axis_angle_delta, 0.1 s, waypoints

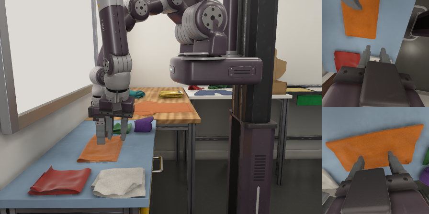R 400 49 841, 2 -1 -100, 5 -100 1, 70. L 321 203 898, 9 -25 -97, -99 3 -10, 30. Base. Camera 183 993 1136, 0 -98 -19, -100 0 -1

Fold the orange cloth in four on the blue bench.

right position: 0.0 0.1 -1.8; rotation: 0.16 0.11 0.98 0.6
left position: 0.0 0.0 0.0
base: 0.0 0.0 0.0
